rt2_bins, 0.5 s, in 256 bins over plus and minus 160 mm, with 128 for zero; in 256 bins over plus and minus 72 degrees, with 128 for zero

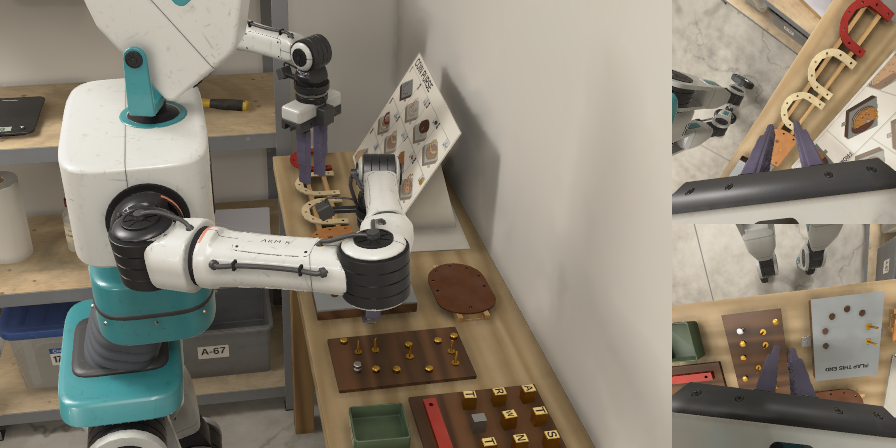R 402 -95 73, 0 1 -100, 31 95 1, 17. L 366 297 126, 0 0 -100, 77 63 0, 34. Base. Camera 102 -1215 957, 17 83 -53, 98 -20 0

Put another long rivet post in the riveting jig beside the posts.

0 128 98 114 128 128 128 222 128 128 128 128 128 128 186 128 128 128
